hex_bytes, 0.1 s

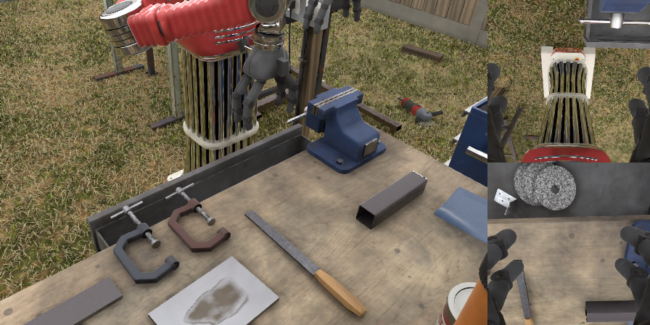R 57 480 812, 0 100 0, 78 0 63, 100, tips 18 -58 147, 18 58 147, -18 58 147, -18 -58 147. L 232 376 1093, 0 100 0, -78 0 -63, 126, tips 18 74 147, 18 -74 147, -18 -74 147, -18 74 147. Camera 628, 2 61 80, 100 -3 0

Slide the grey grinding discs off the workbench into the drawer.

done
